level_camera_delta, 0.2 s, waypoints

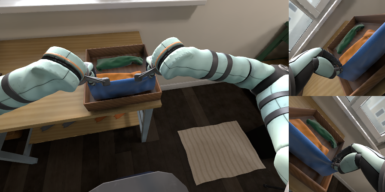R 39 367 330, -1 100 5, -19 -5 98, 0, tips 13 37 103, 18 48 105, 4 47 104. L -164 367 289, -1 100 5, 19 5 -98, 0, tips 13 -36 102, 18 -48 104, 4 -47 104. Base. Camera 491, 4 84 54, 100 -5 0

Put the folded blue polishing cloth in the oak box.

R502510488499500500500t500507497i500494498m500499500 L503510487498500500500t501495498i500506498m500501499 B500500500
